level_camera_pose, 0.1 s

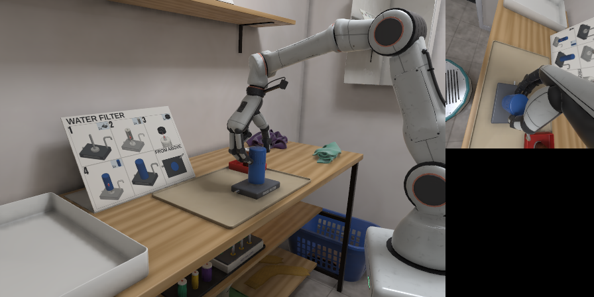R 120 284 1044, 36 92 15, -83 39 -40, 56, tips 21 27 176, 34 104 178, 9 105 177, -14 58 82, -30 58 75. Base. Camera 1240, 0 25 97, 100 -2 0
R530571511536592515417539460056t500500500i500500500m500500500r500500500l500500500 B500500500

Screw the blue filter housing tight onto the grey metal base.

R530571511539592502408539495041t502528494i499486498m500486496r499501498l500501498
